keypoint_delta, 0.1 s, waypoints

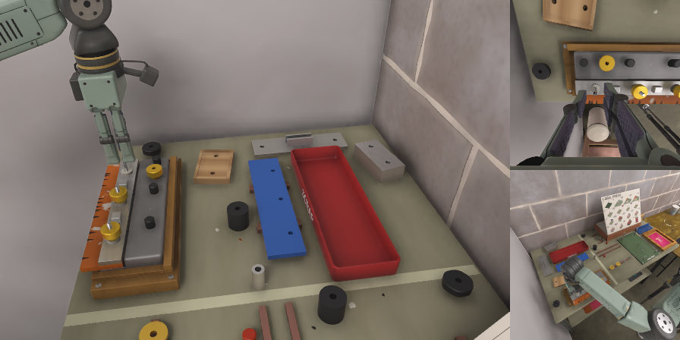R -243 382 604, 0 100 0, 13 0 -99, 29. Base. Camera 484, -2 59 81, 100 3 0

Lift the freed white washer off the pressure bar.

R499507501500500499500500499 B501500500
